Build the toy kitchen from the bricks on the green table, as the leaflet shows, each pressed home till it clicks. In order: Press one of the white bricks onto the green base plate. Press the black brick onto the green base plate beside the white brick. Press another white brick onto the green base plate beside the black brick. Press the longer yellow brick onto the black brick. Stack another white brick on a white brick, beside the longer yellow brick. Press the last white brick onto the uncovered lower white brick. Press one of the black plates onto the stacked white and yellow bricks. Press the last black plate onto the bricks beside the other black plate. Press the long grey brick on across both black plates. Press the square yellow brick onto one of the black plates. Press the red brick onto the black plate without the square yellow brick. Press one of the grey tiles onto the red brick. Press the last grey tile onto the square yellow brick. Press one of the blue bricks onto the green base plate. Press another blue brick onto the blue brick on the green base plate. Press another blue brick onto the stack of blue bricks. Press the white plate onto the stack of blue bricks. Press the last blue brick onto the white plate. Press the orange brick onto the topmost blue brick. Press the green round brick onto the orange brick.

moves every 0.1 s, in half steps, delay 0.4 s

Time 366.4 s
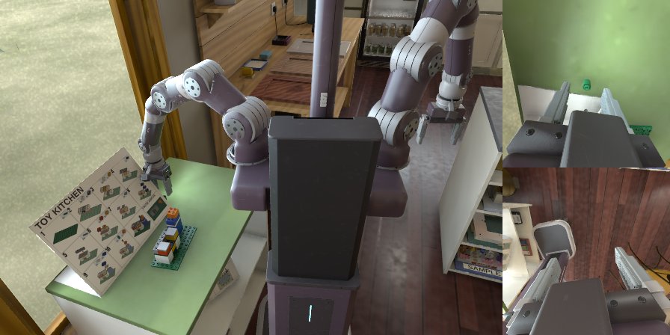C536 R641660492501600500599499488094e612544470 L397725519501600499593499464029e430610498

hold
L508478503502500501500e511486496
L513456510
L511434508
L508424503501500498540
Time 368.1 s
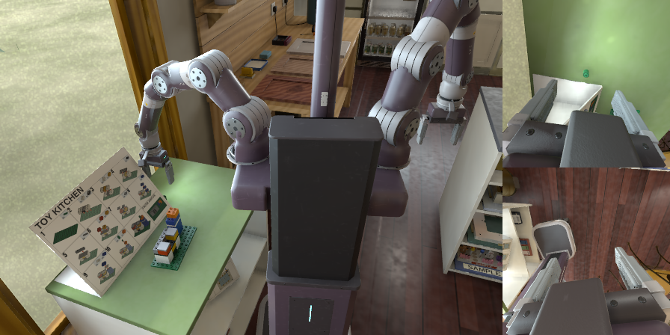C536 R641660492500600500599500488094e612544471 L398711521500600499593500464094e433598497

L497520488502498501476
hold
hold
hold
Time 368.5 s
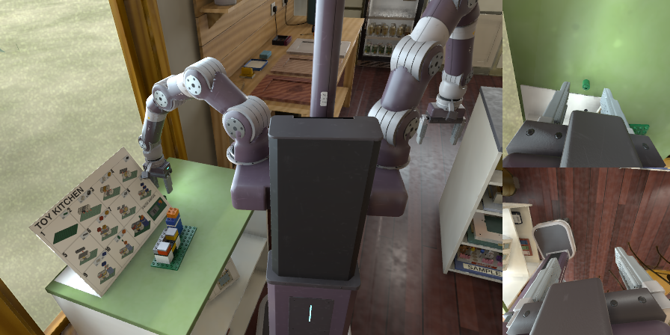C536 R641660492501600500599499488094e612544471 L398724520501600499593499464048e431608498

hold
hold
L505478504
L508454509
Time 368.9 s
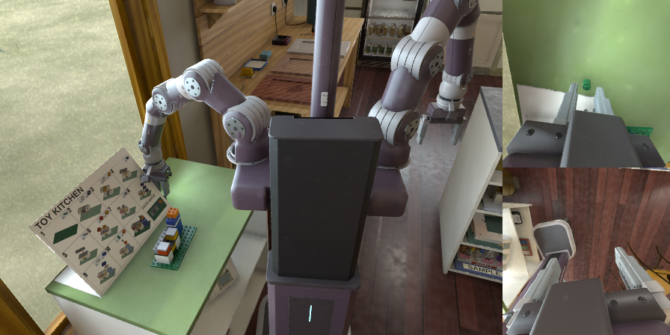C536 R641660492501600500599500488094e612544471 L397725520500600500594500465030e430610498

L508432509
L506422505498502499540
L499440494498502499540
L491466486500500500540
L491486488500500500534
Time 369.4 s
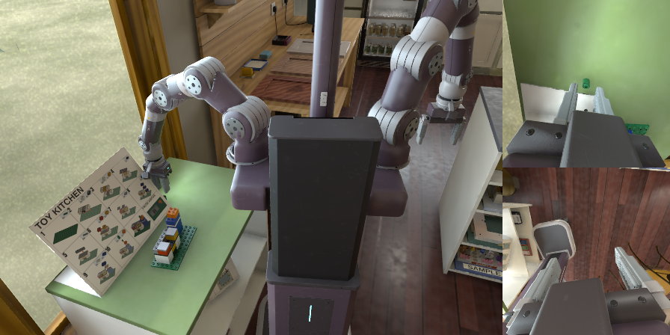C536 R641660492501600500599499488094e612544471 L398720521500600500594500465030e432606498

L496494495
hold
hold
hold
